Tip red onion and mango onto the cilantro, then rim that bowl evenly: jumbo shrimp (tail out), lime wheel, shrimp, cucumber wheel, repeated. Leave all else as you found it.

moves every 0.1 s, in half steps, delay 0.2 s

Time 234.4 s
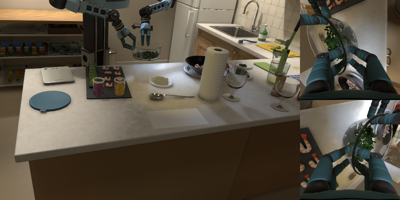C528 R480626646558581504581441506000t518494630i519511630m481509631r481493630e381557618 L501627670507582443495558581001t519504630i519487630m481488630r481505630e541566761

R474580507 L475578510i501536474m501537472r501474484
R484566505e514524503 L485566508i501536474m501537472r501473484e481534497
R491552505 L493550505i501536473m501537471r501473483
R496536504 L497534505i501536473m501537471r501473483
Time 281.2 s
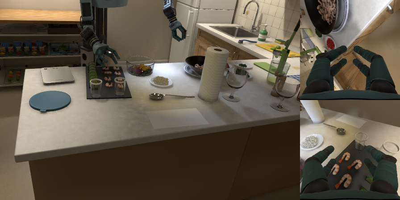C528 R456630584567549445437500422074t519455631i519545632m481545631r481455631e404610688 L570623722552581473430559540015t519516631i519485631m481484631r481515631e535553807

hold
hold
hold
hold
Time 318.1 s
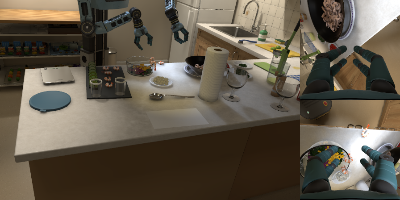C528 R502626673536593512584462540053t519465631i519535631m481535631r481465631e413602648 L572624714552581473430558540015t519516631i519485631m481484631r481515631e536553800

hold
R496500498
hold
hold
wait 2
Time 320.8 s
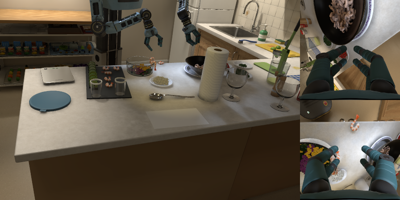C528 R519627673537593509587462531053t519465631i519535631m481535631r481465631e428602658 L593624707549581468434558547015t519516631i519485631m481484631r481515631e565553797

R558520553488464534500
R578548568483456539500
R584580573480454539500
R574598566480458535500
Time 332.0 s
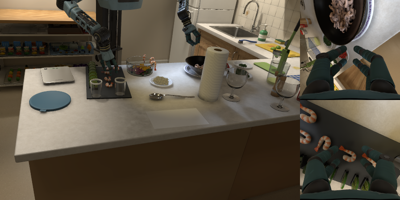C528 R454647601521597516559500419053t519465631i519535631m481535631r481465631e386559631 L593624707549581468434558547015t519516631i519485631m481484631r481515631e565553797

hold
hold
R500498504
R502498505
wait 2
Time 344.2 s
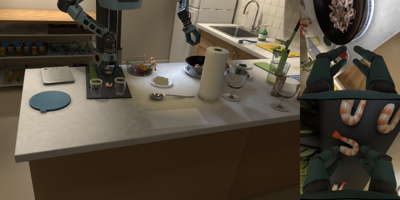C528 R451659618500600500590500543039t519473632i519528631m481526631r481474631e388562631 L593624707549581468434558547015t519516631i519485631m481484631r481515631e565553797

Rt500505498i500491498m500496499r500504499
hold
Ri500492499
hold
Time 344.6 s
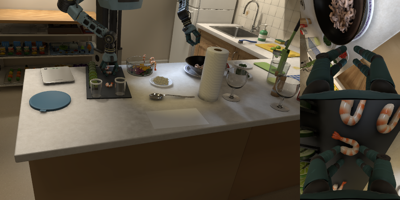C528 R451659619500600500590500543037t519474631i519527631m481522630r481479630e388562631 L593624707549581468434558547015t519516631i519485631m481484631r481515631e565553797

hold
R496490500
R498478499
R511458492499496497500
R529444486498494495500
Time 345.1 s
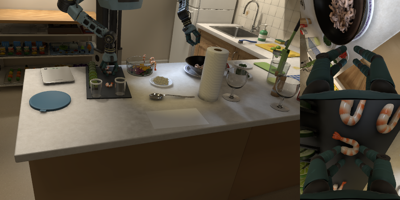C528 R450658618500600500590500543037t519474631i519527631m481520630r481480630e387561631 L593624707549581468434558547015t519516631i519485631m481484631r481515631e565553797

R564432478498486490500
R597428481498480486500
R623428494498472481500
R631432516499468479500
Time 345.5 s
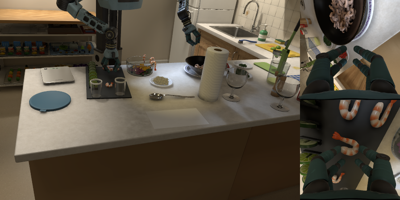C528 R457649616503600499588497547036t519474631i519527631m481520630r481480630e389560630 L593624707549581468434558547015t519516631i519485631m481484631r481515631e565553797

R629438546501462476500
R621446571502460474500
R606454597503458470500
R588460615504458469500e533514496
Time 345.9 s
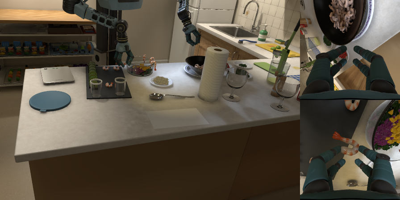C528 R479638619515599501576488563036t519474631i519527631m481520630r481480630e398564627 L593624707549581469434558547015t519516631i519485631m481484631r481515631e565553797

R562468631506458470500e518512500
R538476644508458470500e505510503
R505488648511460474500
R479494646512464477500
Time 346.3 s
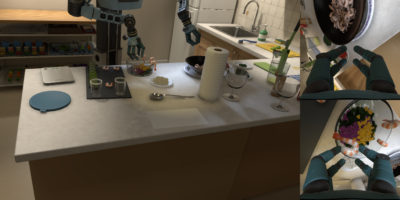C528 R494632638530595509556475579036t519474631i519527631m481520630r481480630e402566627 L593624707549581468434558547015t519516631i519485631m481484631r481515631e565553797

R458500620511472483500
R453502590508480488500
R461504552505488494500
R475504528
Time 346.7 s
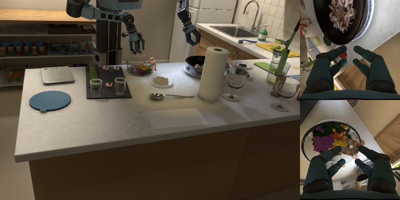C528 R492630661539590520536465587036t519474631i519527631m481520630r481480630e397567629 L593624707549581468434558547015t519516631i519485631m481484631r481515631e565553797

hold
R496502504
hold
hold
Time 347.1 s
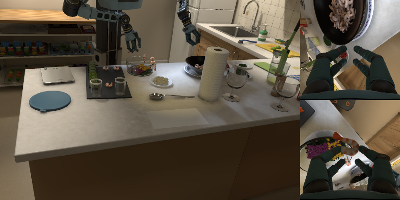C528 R488631666540589523532463587036t519474631i519527631m481520630r481480630e395566629 L593624707549581468434558547015t519516631i519485631m481484631r481515631e565553797

hold
R500512500
R504524497501500498500
R504532496
R503532495
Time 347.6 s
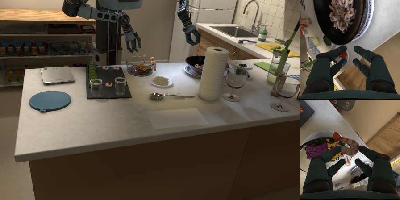C528 R488632666540589524532463587036t519474631i519527631m481520630r481480630e395567629 L593624707549581468434558547015t519516631i519485631m481484631r481515631e565553797

R500530496
R499530497
R501526498498500499500
R501522498
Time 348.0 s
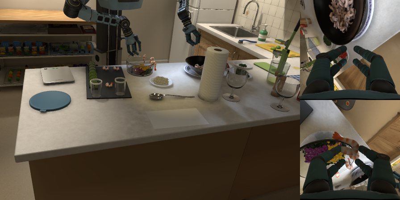C528 R489638665540588524531462587036t519474631i519527631m481520630r481480630e396569630 L593624707549581468434558547015t519516631i519485631m481484631r481515631e565553797

R501516498
hold
hold
hold
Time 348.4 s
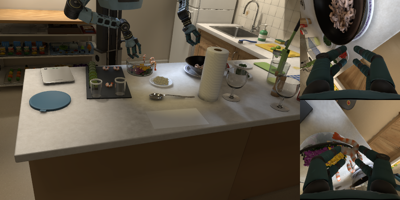C528 R489641664540588524531463587036t519474631i519527631m481520630r481480630e397570630 L593624707549581468434558547015t519516631i519485631m481484631r481515631e565553797

hold
Rt500502500i500496499
Rt500501500i500501500
Rt500498500i500502500m500502500r500498500
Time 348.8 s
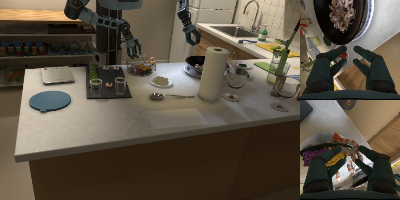C528 R489641664540588523531463587036t519474631i519526631m481520630r481480630e397571630 L593624707549581468434558547015t519516631i519485631m481484631r481515631e565553797

Rt500496500i500504500m500505500r500495500
Rt500490500i500509500m500513501r500487501
Ri500507500m500512501r500487501
Rt500496500m500510501
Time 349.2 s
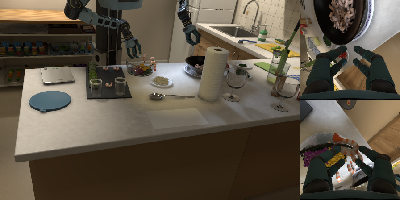C528 R489641664540588523531463587042t519471631i519529631m481523630r481477630e397571630 L593624707549581468434558547015t519516631i519485631m481484631r481515631e565553797

hold
Rr500497500
hold
R494490499
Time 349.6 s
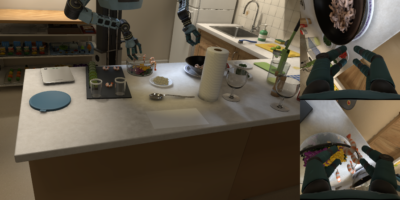C528 R489641664540588523531463587054t519465631i519535631m481534631r481466631e397571630 L593624707549581468434558547015t519516631i519485631m481484631r481515631e565553797

R485472495
R478460469498494504500
R474460431494482508500
R462470396490468515500
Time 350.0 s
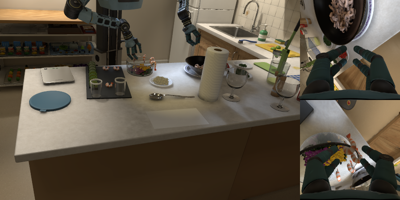C528 R488639664540588523531463587054t519465631i519535631m481534631r481465631e395568630 L593624707549581468434558547015t519516631i519485631m481484631r481515631e565553797

R441484379486454520500
R417496379482446522500
R394506389478442522500
R375516409474440521500
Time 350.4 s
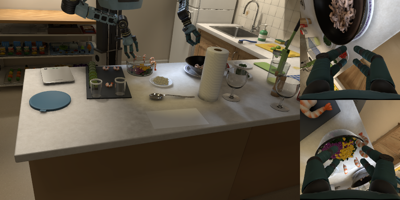C528 R481635647528593524517470594054t519465631i519535631m481535631r481465631e391561629 L593624707549581468434558547015t519516631i519485631m481484631r481515631e565553797

R360524431471440519500
R352536460469438518500
R351546491468438515500
R369550517471446513500
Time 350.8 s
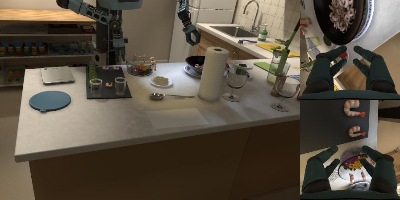C528 R460638632511598517486485598054t519465631i519535631m481535631r481465631e382553632 L593624707549581468434558547015t519516631i519485631m481484631r481515631e565553797

R401548538478458509500
R439538541486472506500
R469524531
R487512518496494503500
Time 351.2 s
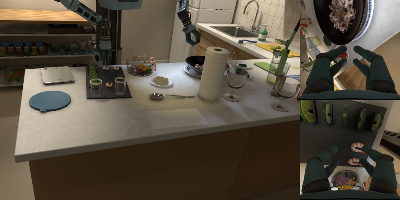C528 R439646634501600503458498591054t519465631i519535631m481535631r481465631e375548636 L593624707549581468434558547015t519516631i519485631m481484631r481515631e565553797

R494504508497498501500
hold
hold
hold
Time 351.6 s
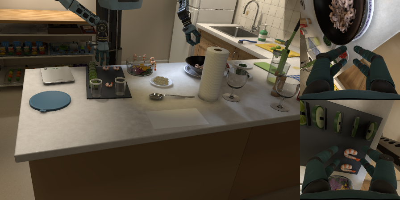C528 R437648636500600500454500589054t519465631i519535631m481535631r481465631e375548636 L593624707549581468434558547015t519516631i519485631m481484631r481515631e565553796

R501516503
R503534504
R503550504
R501552503
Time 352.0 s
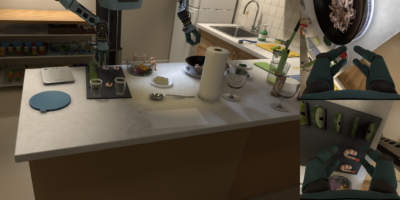C528 R437649637500600500454500589054t519465631i519535631m481535631r481465631e376550636 L593624707549581468434558547015t519516631i519485631m481484631r481515631e565553796

R501544503
R499532502
R499518502
hold
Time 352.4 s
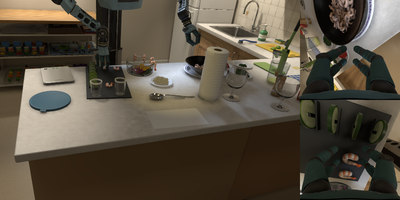C528 R437658637500600500454500589054t519465631i519535631m481535631r481465631e378555635 L593624707549581468434558547015t519516631i519485631m481484631r481515631e565553796

hold
Rm500501500
hold
hold
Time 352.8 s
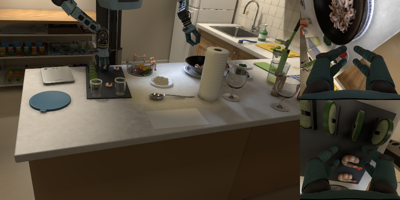C528 R437659637500600500454500589054t519465631i519535631m481534631r481465631e379555635 L593624707549581468434558547015t519516631i519485631m481484631r481515631e565553796

Rt500512500i500488500m500488500r500512500
hold
Rt500511500i500488500r500512500
R498502499t500501500i500495499m500496499r500504499
Rt500499500i500497499m500495499r500504499
Ri500499499
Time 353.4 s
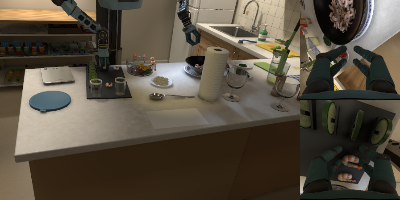C528 R437659637500600500454500589033t519477631i519526632m481528632r481472631e379555635 L593624707549581468434558547015t519516631i519485631m481484631r481515631e565553796

hold
R498502499500500500500m500495499
hold
hold
Rt500499500
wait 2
R498490499
R499478497499500502500
R504460487497508501500
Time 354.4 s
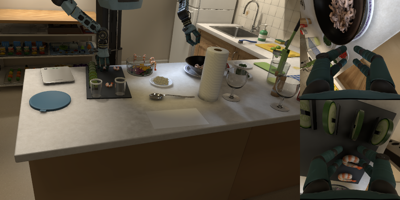C528 R437659637500600500454500589032t519476631i519524630m481528631r481472631e378555635 L593624707549581468434558547015t519516631i519485631m481484631r481515631e565553796

R516448472496522503500
R537440449492548503500
R557438430489574504500
R572440426488592505500e546522474
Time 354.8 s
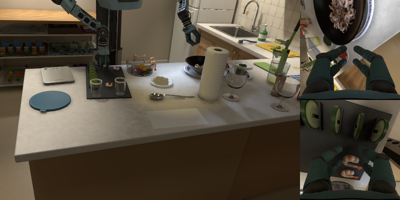C528 R439653634499600499460501592033t519475631i519524630m481528631r481472631e378552635 L593624707549581468434558547015t519516631i519485631m481484631r481515631e565553797

R578446434488600507500
R578454451488602510500
R575460466489602513500
R571464479490604515500
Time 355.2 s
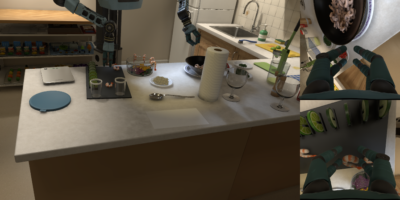C528 R450643622494600494511506599033t519475631i519524630m481528631r481472631e386557630 L593624707549581468434558547015t519516631i519485631m481484631r481515631e565553796

R568468489492604516500
R563472498495604515500
R562474506497604514500e583524485
R557478515499604515500e576522491
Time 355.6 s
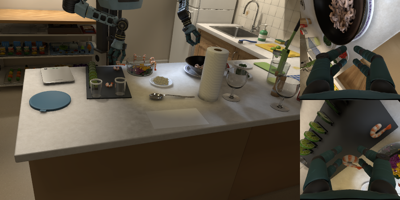C528 R462637618482598497564514575033t519475631i519524630m481528631r481472631e400564626 L593624707549581468434558547015t519516631i519485631m481484631r481515631e565553797

R553480524502602514500
R547482532506602514500
R542484541507602512500
R535486551510604512500
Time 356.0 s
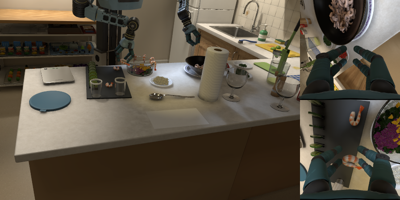C528 R472633621475596510594521526033t519475631i519524630m481528631r481472631e412567625 L593624707549581468434558547015t519516631i519485631m481484631r481515631e565553797

R529488559510604512500
R523490570513604509500
R515494579514604507500
R504498591516604504500e441504511
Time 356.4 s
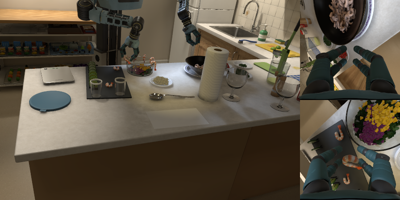C528 R479631629480594529591528470033t519475631i519524630m481528631r481472631e414571627 L593624707549581468434558547015t519516631i519485631m481484631r481515631e565553797

R493500599514600503500
R483502597513584500500
R479502583512564499500
R482502558507540499500
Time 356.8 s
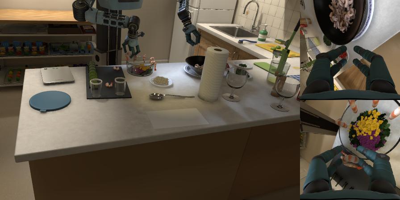C528 R480631645500590543559535427033t519475631i519524630m481528631r481472631e403571629 L593624707549581468434558547015t519516631i519485631m481484631r481515631e565553797

R488502532505522498500
hold
R497500505
R496498503500500500500
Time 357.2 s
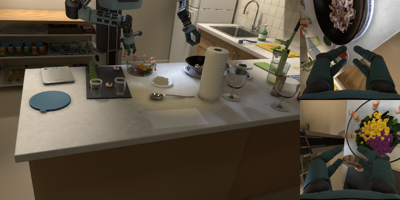C528 R478631654511589545540538416033t519475631i519524630m481528631r481472631e396570630 L593624707549581468434558547015t519516631i519485631m481484631r481515631e565553797

R496498503
hold
hold
hold
